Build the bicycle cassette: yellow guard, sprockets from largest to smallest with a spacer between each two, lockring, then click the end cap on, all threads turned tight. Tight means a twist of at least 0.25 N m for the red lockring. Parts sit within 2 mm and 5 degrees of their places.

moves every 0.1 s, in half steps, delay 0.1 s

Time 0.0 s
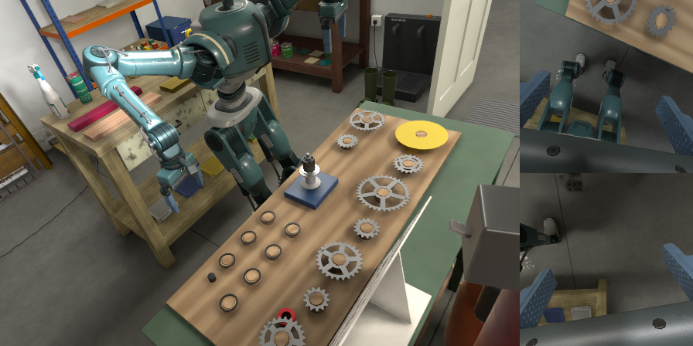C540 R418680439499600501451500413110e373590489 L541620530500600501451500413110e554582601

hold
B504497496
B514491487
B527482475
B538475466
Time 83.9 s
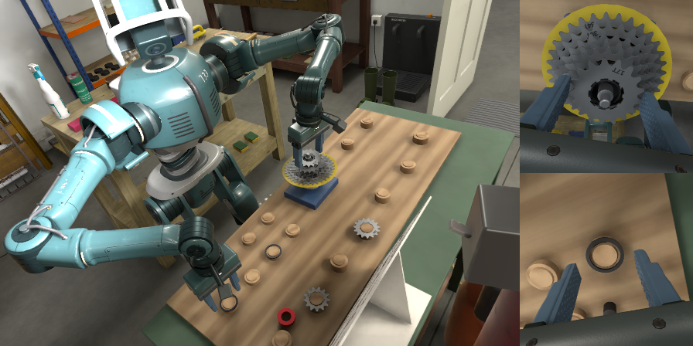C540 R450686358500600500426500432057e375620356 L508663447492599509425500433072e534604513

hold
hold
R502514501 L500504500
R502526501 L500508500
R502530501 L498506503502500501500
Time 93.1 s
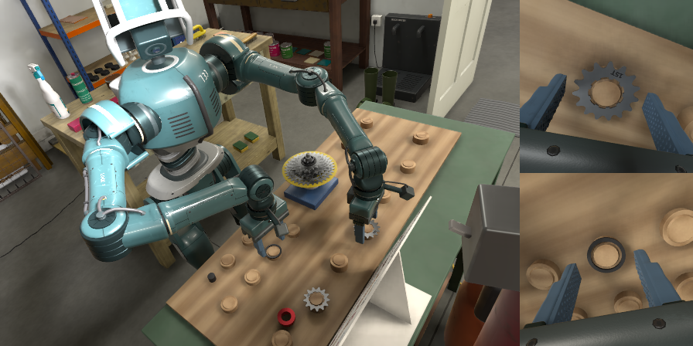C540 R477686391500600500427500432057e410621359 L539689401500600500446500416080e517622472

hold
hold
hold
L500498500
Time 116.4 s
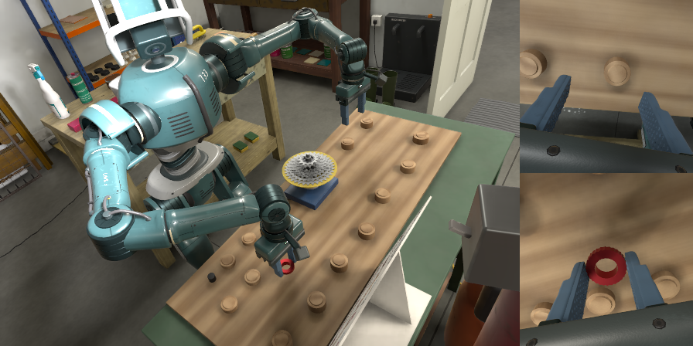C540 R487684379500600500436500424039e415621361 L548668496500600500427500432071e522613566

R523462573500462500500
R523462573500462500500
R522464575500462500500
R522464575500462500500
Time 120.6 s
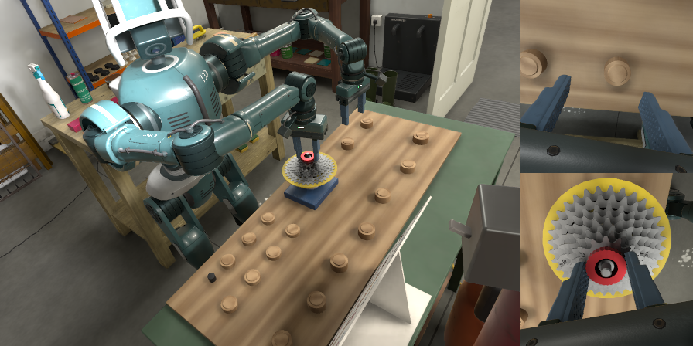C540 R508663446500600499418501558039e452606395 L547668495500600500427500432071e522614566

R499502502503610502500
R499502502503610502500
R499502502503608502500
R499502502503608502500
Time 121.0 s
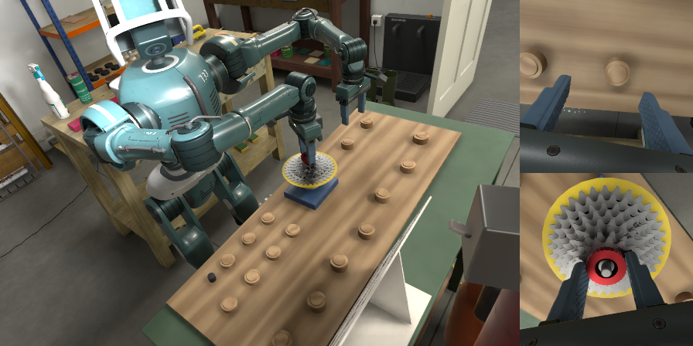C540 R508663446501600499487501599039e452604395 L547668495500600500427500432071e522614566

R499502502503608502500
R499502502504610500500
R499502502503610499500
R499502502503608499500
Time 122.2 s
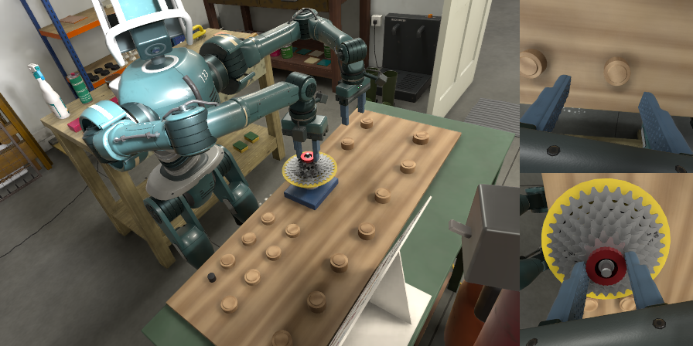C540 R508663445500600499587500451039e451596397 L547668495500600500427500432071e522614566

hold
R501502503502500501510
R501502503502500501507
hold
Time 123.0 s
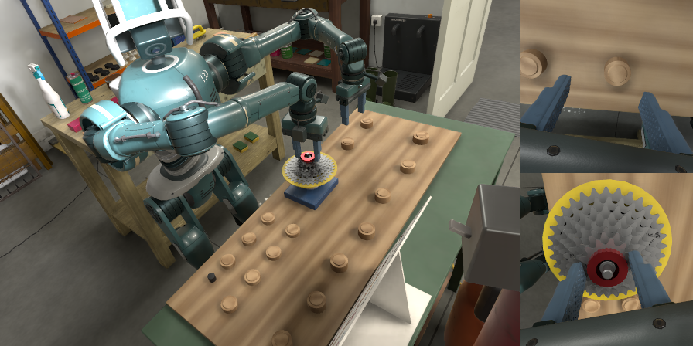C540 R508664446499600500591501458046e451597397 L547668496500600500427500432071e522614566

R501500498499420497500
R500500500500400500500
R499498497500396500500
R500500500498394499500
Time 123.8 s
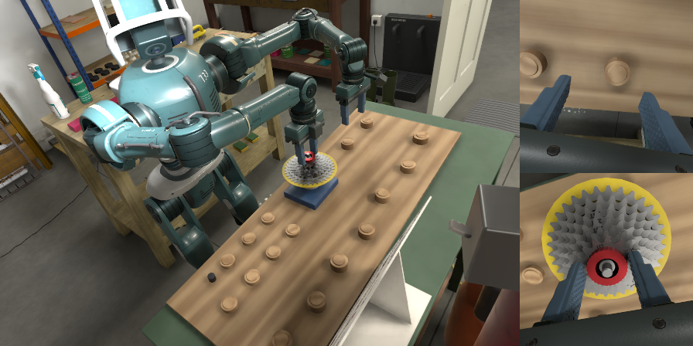C540 R508664445499600500550500586046e452603395 L547668495500600500427500432071e522614566

R500500500499394497500
R500500500501394498500
R500500500500394500500
R500500500498394499500
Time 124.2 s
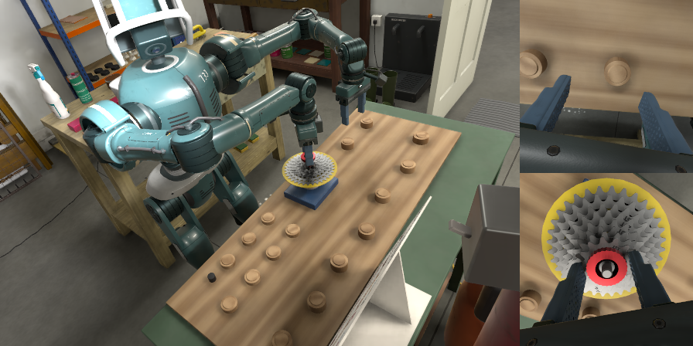C540 R508663445500600500473500596046e452605395 L547668495500600500427500432071e522614566

R500500500498394499500
R500500500498394499500
R500502500500392500500
R500500500500392500500
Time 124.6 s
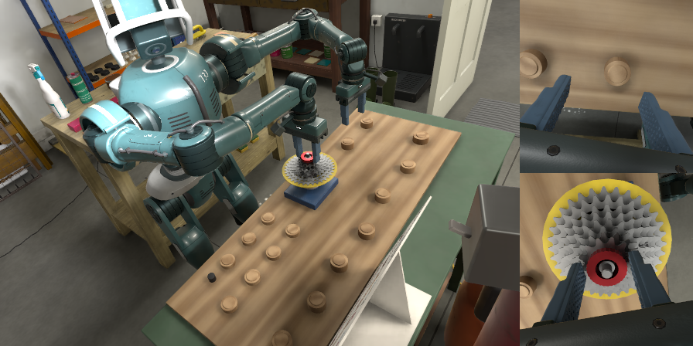C540 R508664445500600500412500548046e452607395 L547668495500600500427500432071e522614566

R501500498501394498500
R500500500499394497500
R500500500498394499500
R500500500498394499500
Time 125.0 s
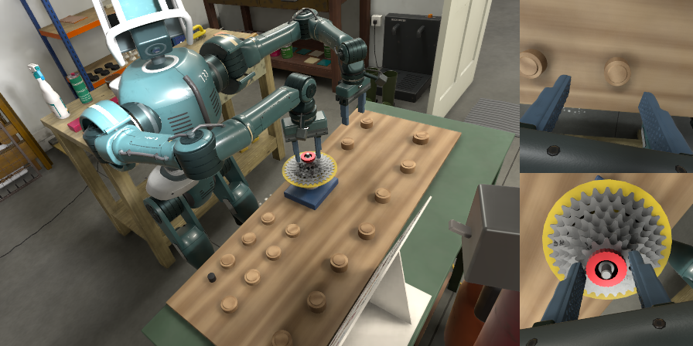C540 R508664445500600500404500471046e452609394 L547668495500600500427500432071e522614566

R500500500500394500500
R500500500500394500500
R500500500498394499500
R500500500498418499500
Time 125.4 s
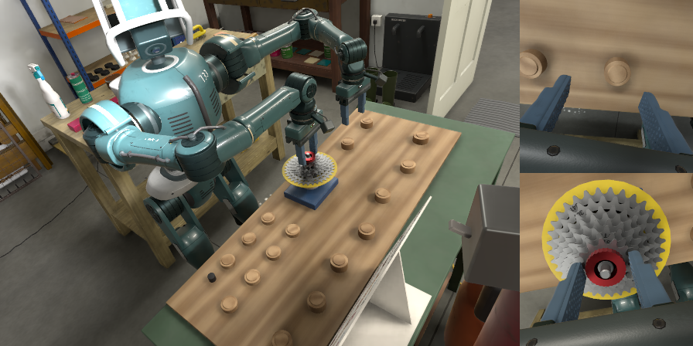C540 R508664445500600500454500411046e453610394 L547668495500600500427500432071e522614566

R500500500500460500500
R500500500500490500500
hold
R500500500500500500484
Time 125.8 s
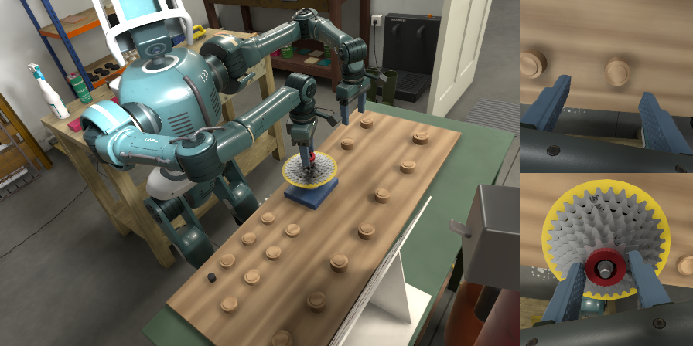C540 R508663445500600500470500405046e453611394 L547668495500600500427500432071e522614566

hold
hold
hold
R499500497500526500500
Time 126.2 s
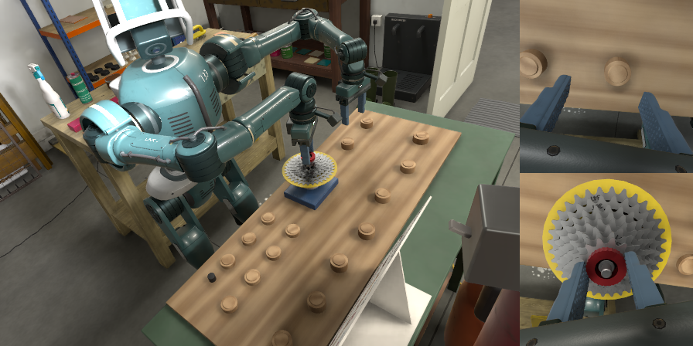C540 R508663446500600500471500404039e453611394 L548668496500600500427500432071e522614566

R499500497500570500500
R499500497499600502500
R499500497501610503500
R499500497502612501500
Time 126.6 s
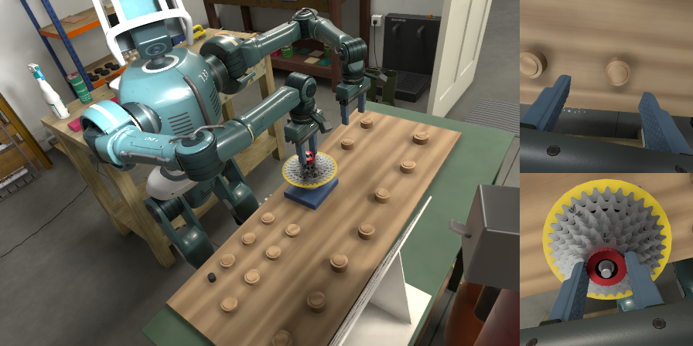C540 R508664446500600500419500441039e453610394 L548668496500600500427500432071e522614566

R499500497502612501500
R501500498499612502500
R500500500499612502500
R500500500502610501500
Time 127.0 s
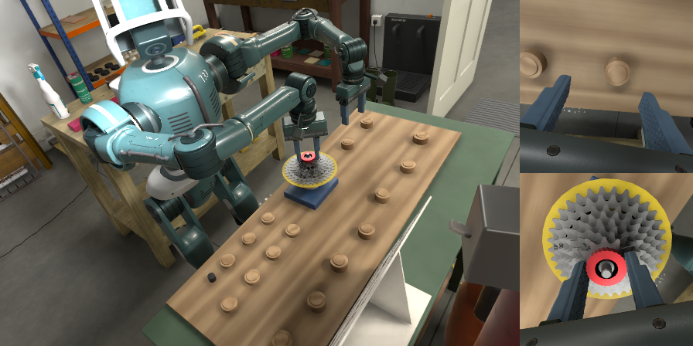C540 R508664446500600500402500520039e453608395 L547668495500600500427500432071e522614566

R500500500502610501500
R500500500502610501500
R500500500501610503500e497486501
R500500500501612503500
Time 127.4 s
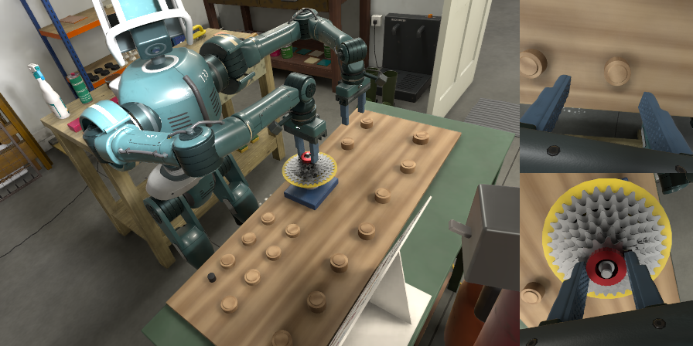C540 R508664446500600499448501585039e452606395 L547668495500600500427500432071e522614566

R500500500502612501500
R500500500502612501500
R500500500502610501500
R500500500503610499500
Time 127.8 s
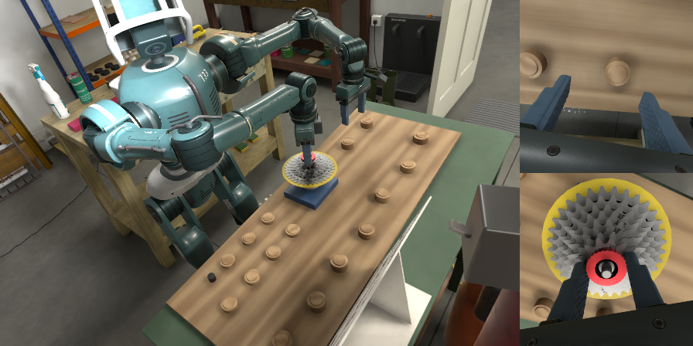C540 R508664446500600499528501596039e452604395 L547668496500600500427500432071e522613566

R501500498503610499500
R501500498503610499500
R501500498503610499500
R500500500503612499500
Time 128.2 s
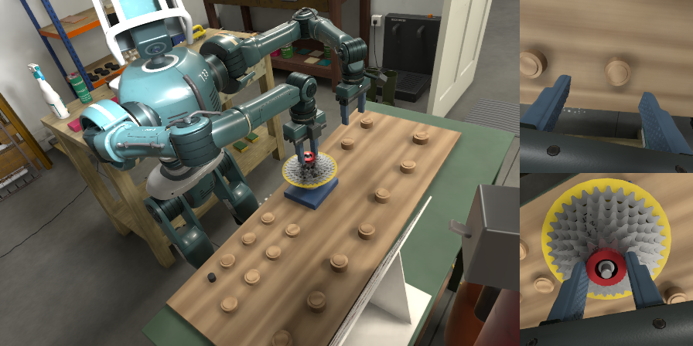C540 R508664446499600500594501535039e452601396 L547668496500600500427500432071e522613566

R500500500503612499500
R500500500500610500500
R500500500500610500500
R500500500500586500500
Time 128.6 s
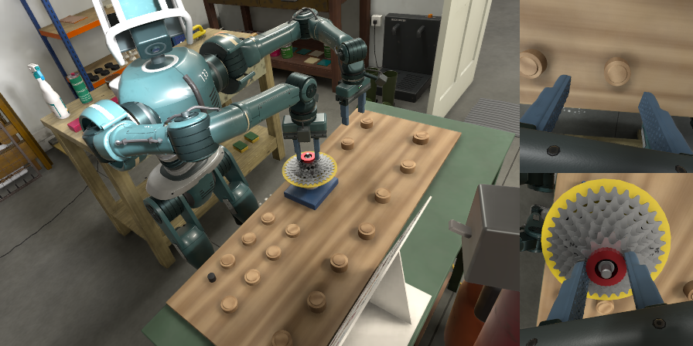C540 R508664446500600500593500464039e452598397 L547668495500600500427500432071e522613566

R500500500500542500500
hold
R500500500500502500500
hold
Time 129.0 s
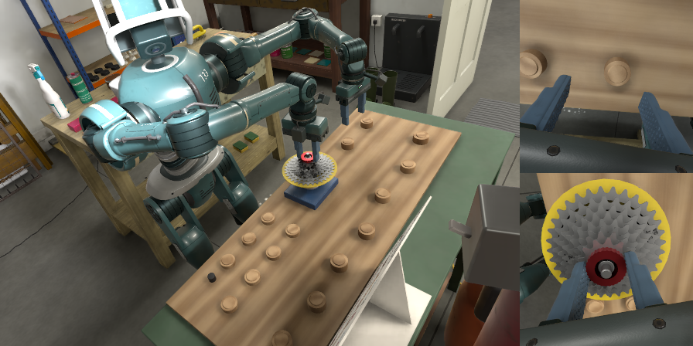C540 R508664445500600500585500447039e452598397 L547668495500600500427500432071e522613566

hold
R500500500500500500510
R500500500500500500508
hold
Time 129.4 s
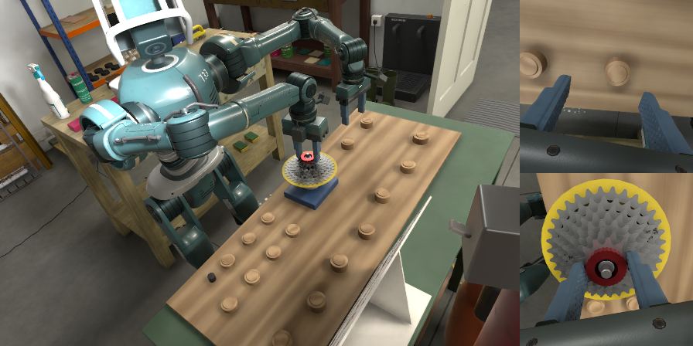C540 R508664445500600500585500447049e452598397 L547668495500600500427500432071e522613566

hold
R500500500500476500500
R500500500500436500500
R500500500500408500500
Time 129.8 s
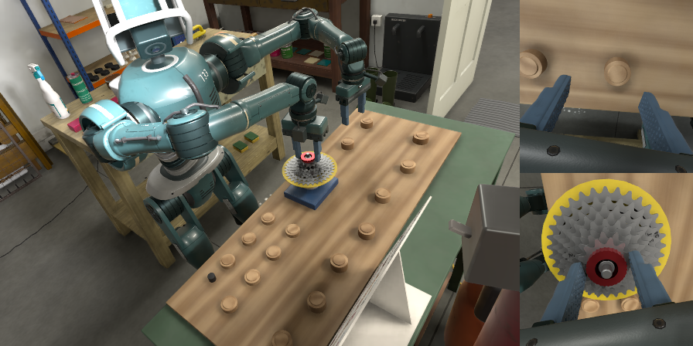C540 R508664446500600500594500467047e452599397 L547668496500600500427500432071e522613566

R500500500500400500500
R500500500499398497500
R501500498499398497500
R498500499500398500500
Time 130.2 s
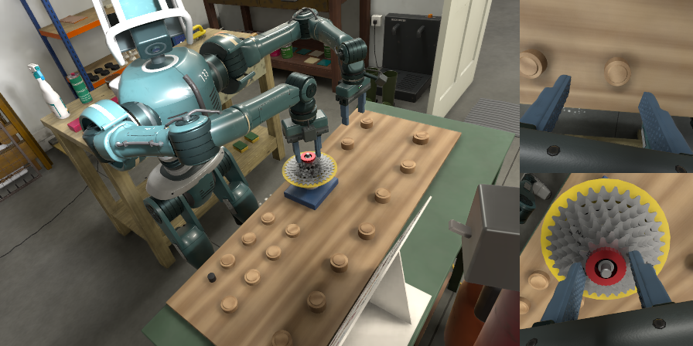C540 R508664445500600500591500541047e452602395 L547668495500600500427500432071e522613566

R500500500500398500500
R500500500498398499500
R500500500498398499500
R500500500498398499500
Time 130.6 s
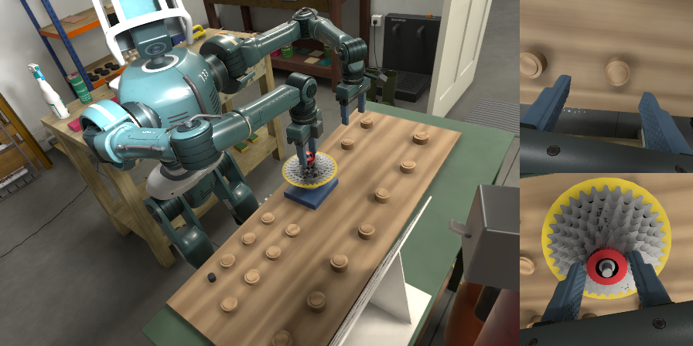C540 R508664445500600500537500593047e452604395 L547668495500600500427500432071e522613566

R500500500500398500500
R500500500501398498500
R500500500501398498500
R500500500498398499500
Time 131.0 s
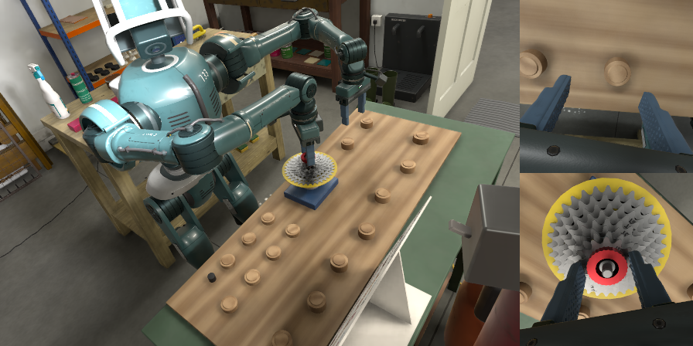C540 R508664445500600500463500593047e452606394 L547668495500600500427500432071e522613566

R500500500498398499500
R500500500500398500500
R500500500500398500500
R500500500498398499500
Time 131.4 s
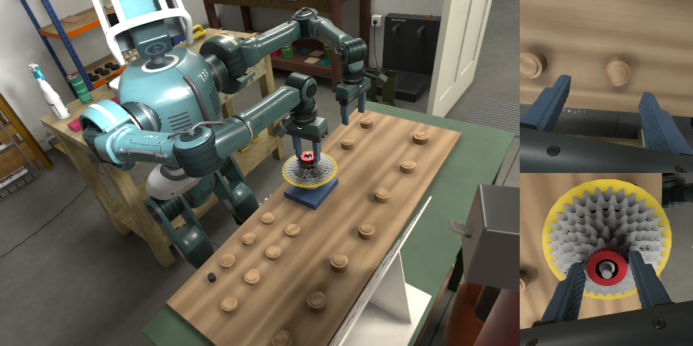C540 R508664445500600500409500541047e452608394 L547668495500600500427500432071e522613566

R500500500498398499500
R500500500500398500500
R500500500500398500500
R500500500501398498500
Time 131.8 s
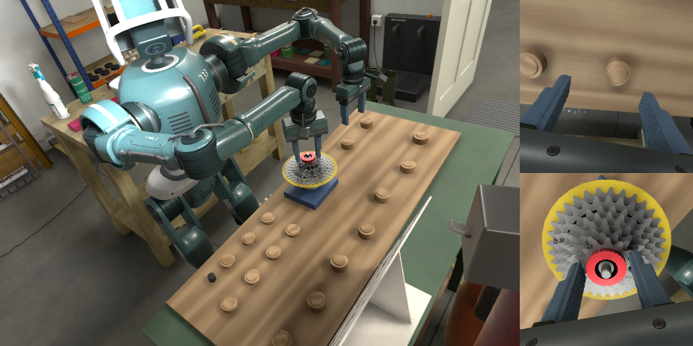C540 R508664445500600500406499467047e453609394 L547668495500600500427500432071e522613566

R500500500501398498500
R500500500498398499500
R500500500498400499500
R500500500500422500500
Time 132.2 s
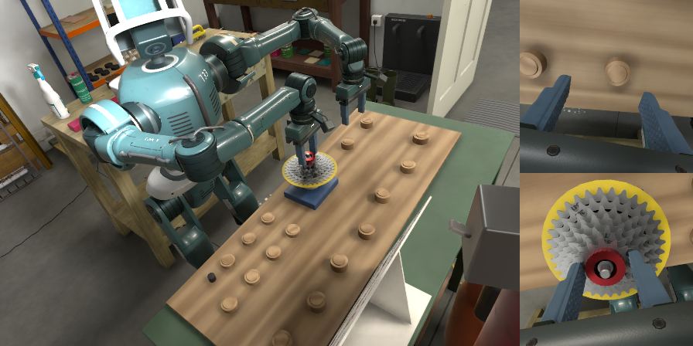C540 R508664446500600500455500411047e453611394 L547668495500600500427500432071e522613566

R501500498500462500500
hold
R500500500
R500500500500500500484
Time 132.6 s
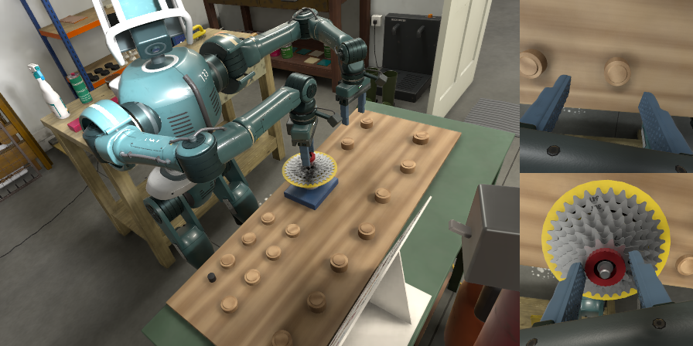C540 R508664445500600500471500404045e453611394 L547668495500600500427500432071e522613566

hold
hold
hold
R498500499500526500500
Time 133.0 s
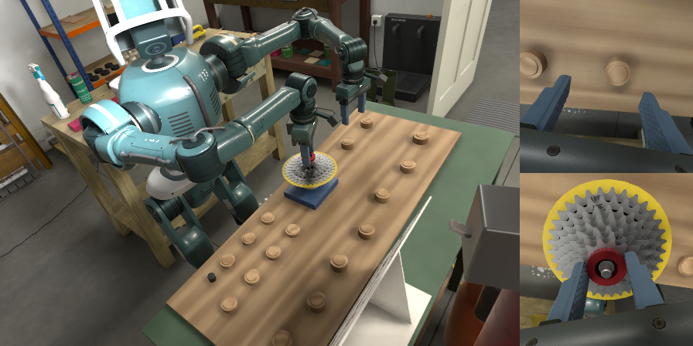C540 R508664446500600500471500404039e453611394 L548668496500600500427500432071e522613566

R498500499499570502500
R498500499499600502500
R498500499499608502500
R498500499501610503500
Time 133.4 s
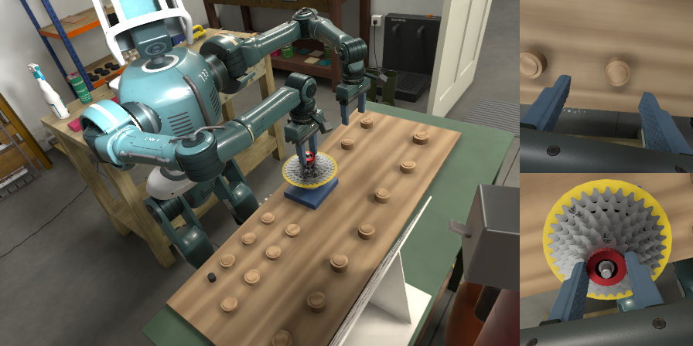C540 R508664446500600500419500441039e453610394 L548668496500600500427500432071e522613566

R498500499501610503500
R500500500501610503500
R500500500501612503500
R500500500501612503500
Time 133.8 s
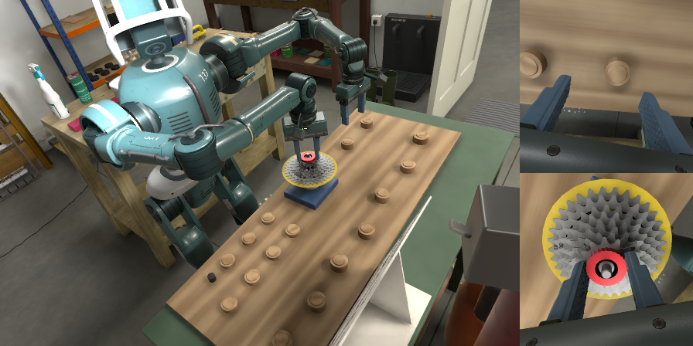C540 R508664446500600500402500520039e452609394 L547668495500600500427500432071e522613566

R500500500499610502500
R500500500501610503500e497486501
R500500500502610501500
R500500500502612501500
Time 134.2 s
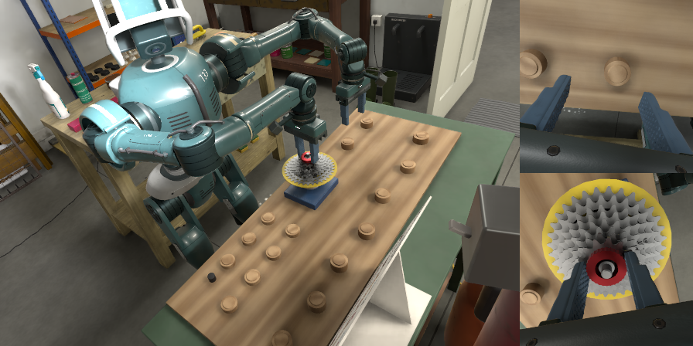C540 R508664446500600500448500585039e452606395 L547668496500600500427500432071e522614566

R501500498502610501500
R501500498502610501500
R501500498502612501500
R501500498502612501500
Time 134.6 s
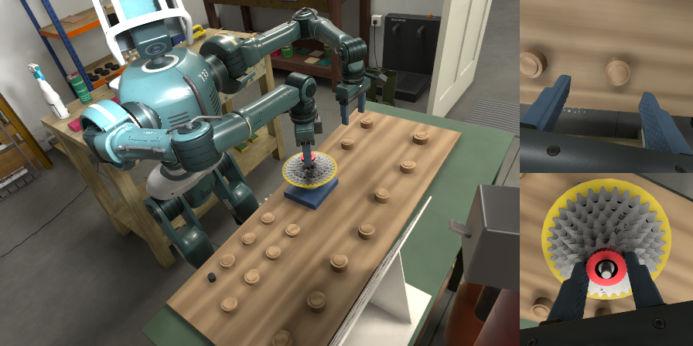C540 R508664446500600499527501596039e452604395 L547668496500600500427500432071e522614566

R501500498502610501500
R501500498503610499500
R501498498503612499500
R501498498503612499500
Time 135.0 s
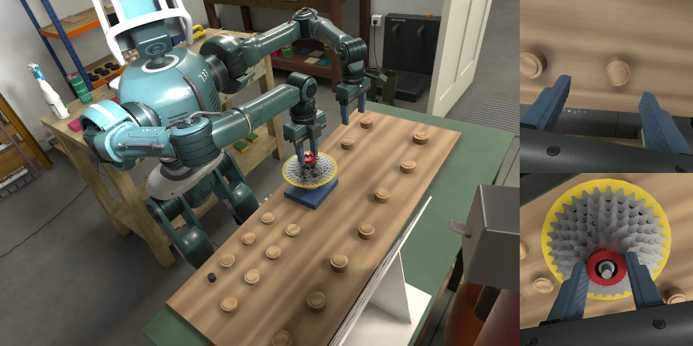C540 R508664446499600500589501545039e452602396 L548668496500600500427500432071e522614566

R501498498500610500500
R501498498500610500500
R501498498500612500500
R498498499500586500500
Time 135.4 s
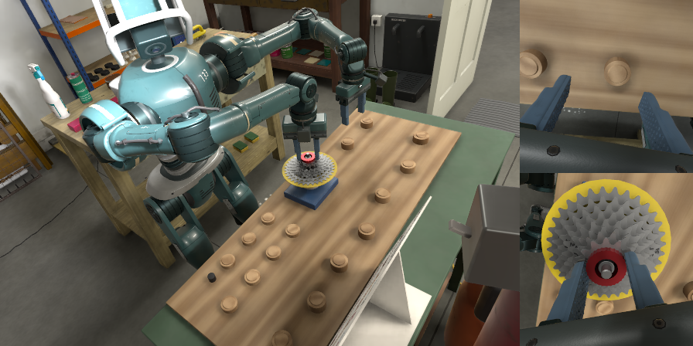C540 R508664446500600500590500457039e452599396 L548668496500600500427500432071e522614566

R498498499500542500500
hold
hold
R498498499500500500510
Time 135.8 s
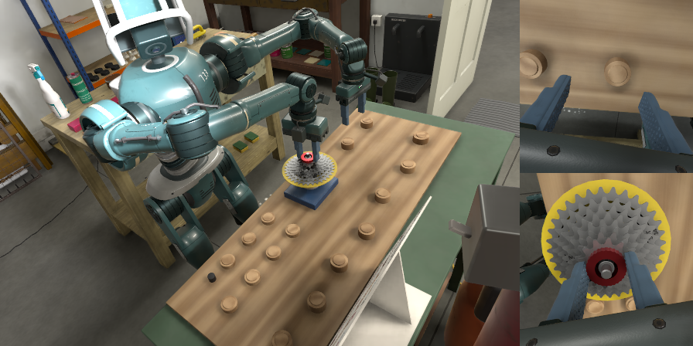C540 R508664446500600500585500448039e451598397 L548668496500600500427500432071e522614566

R498498499500500500508
hold
hold
R502500501500492500500
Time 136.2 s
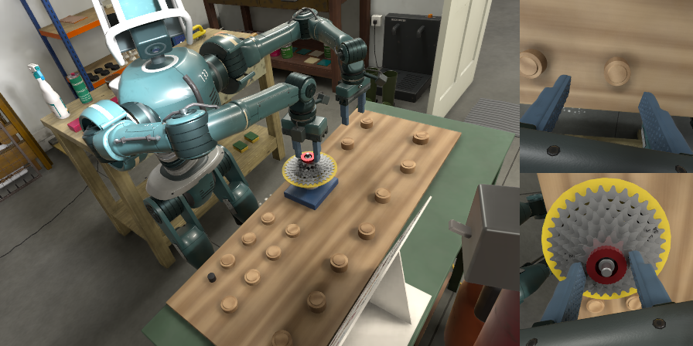C540 R508663445500600500585500448047e451598396 L547668495500600500427500432071e522614566

R500500500500456500500
R500502500500418500500
R500502500500398500500
R500500500498394499500
